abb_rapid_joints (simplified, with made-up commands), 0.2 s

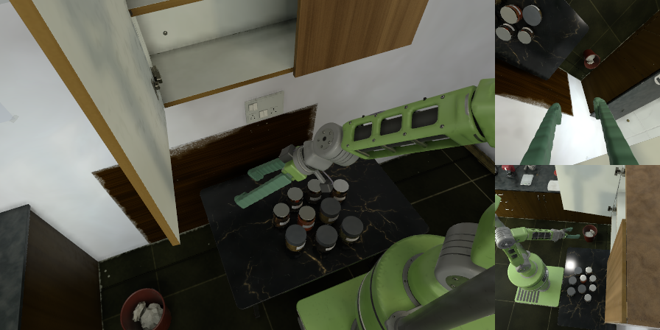R joints -36 0 134 60 13 -67, 468 368 1316, 38 52 -76, -75 66 7, 79. Torso joints 200. Camera 5 490 2066, 58 -15 -80, -34 -94 -6
MoveAbsJ [-36.0,0.1,134.4,60.0,13.3,-66.6], v10, fine, tool0;
g_MoveTo 79.3;
Set_torso [199.6];

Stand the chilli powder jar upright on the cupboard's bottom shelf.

MoveAbsJ [-37.8,3.6,136.9,60.1,4.3,-60.3], v300, fine, tool0;
g_MoveTo 94.3;
